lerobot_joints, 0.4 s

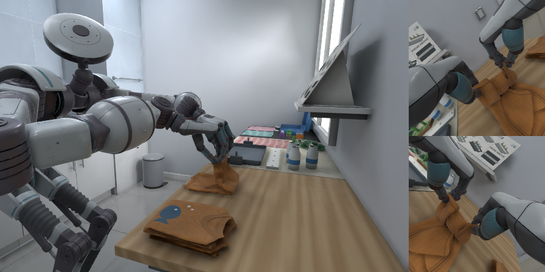R joints 111 54 -78 129 27 -72 67, 742 -114 129, 40 1 -91, 89 21 40, 0, tips 22 46 153, 31 65 156, 6 63 154. L joints 119 46 -86 123 31 -59 63, 756 12 130, 39 -11 -91, -80 44 -40, 0, tips 22 -51 151, 27 -71 155, 7 -68 153. Torso joints 285. Base. Camera 816 -886 358, -15 97 -19, 99 15 1
{"right_j1.pos": 110.9, "right_j2.pos": 53.5, "right_j3.pos": -77.7, "right_j4.pos": 129.4, "right_j5.pos": 26.7, "right_j6.pos": -72.2, "right_j7.pos": 67.3, "right_grip.pos": 0, "right_thumb_x.pos": 21.6, "right_thumb_y.pos": 46.2, "right_thumb_z.pos": 153.3, "right_index_x.pos": 31.2, "right_index_y.pos": 65.2, "right_index_z.pos": 155.6, "right_middle_x.pos": 6.2, "right_middle_y.pos": 62.8, "right_middle_z.pos": 153.6, "left_j1.pos": 118.6, "left_j2.pos": 45.9, "left_j3.pos": -86.0, "left_j4.pos": 123.4, "left_j5.pos": 31.2, "left_j6.pos": -59.4, "left_j7.pos": 62.8, "left_grip.pos": 0, "left_thumb_x.pos": 22.2, "left_thumb_y.pos": -50.8, "left_thumb_z.pos": 151.5, "left_index_x.pos": 27.4, "left_index_y.pos": -71.1, "left_index_z.pos": 154.7, "left_middle_x.pos": 6.6, "left_middle_y.pos": -67.8, "left_middle_z.pos": 153.4, "t1.pos": 285.0, "forward.pos": 0.0, "left.pos": 0.0, "turn_left.pos": 0.0}

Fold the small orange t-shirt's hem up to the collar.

{"right_j1.pos": 114.8, "right_j2.pos": 51.4, "right_j3.pos": -75.9, "right_j4.pos": 122.3, "right_j5.pos": 37.0, "right_j6.pos": -70.8, "right_j7.pos": 61.8, "right_grip.pos": 0, "right_thumb_x.pos": 25.7, "right_thumb_y.pos": 80.5, "right_thumb_z.pos": 138.0, "right_index_x.pos": 28.0, "right_index_y.pos": 39.7, "right_index_z.pos": 143.5, "right_middle_x.pos": 6.8, "right_middle_y.pos": 53.3, "right_middle_z.pos": 148.6, "left_j1.pos": 123.3, "left_j2.pos": 43.1, "left_j3.pos": -86.0, "left_j4.pos": 115.9, "left_j5.pos": 42.5, "left_j6.pos": -58.0, "left_j7.pos": 57.5, "left_grip.pos": 0, "left_thumb_x.pos": 25.4, "left_thumb_y.pos": -78.6, "left_thumb_z.pos": 138.6, "left_index_x.pos": 28.7, "left_index_y.pos": -47.8, "left_index_z.pos": 144.8, "left_middle_x.pos": 7.0, "left_middle_y.pos": -58.0, "left_middle_z.pos": 148.6, "t1.pos": 285.5, "forward.pos": 0.0, "left.pos": -0.1, "turn_left.pos": 0.0}
